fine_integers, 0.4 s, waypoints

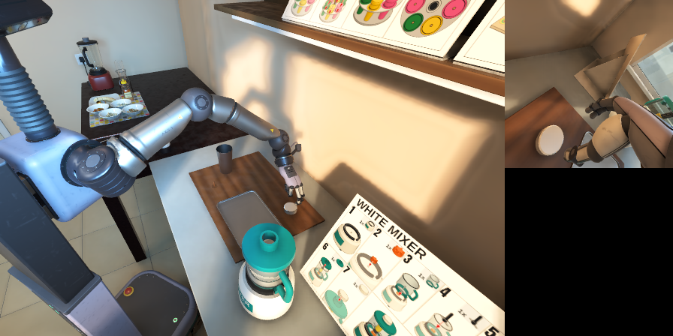R 436 -521 102, -1 0 -100, -62 -78 0, 63, tips 12 2 105, 20 77 105, 5 77 105, -8 34 55. Base. Camera -191 -677 726, 70 35 -62, 44 -90 -1
43640,-52057,10219,29632,-10369,-123,6259,1231,159,10456,2012,7686,10516,522,7669,10533,-841,3386,5513,0,0,0

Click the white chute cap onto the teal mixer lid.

45768,-51801,4854,29936,-9715,28,6250,1235,183,10458,2006,7721,10510,526,7680,10531,-842,3427,5554,0,1,-2
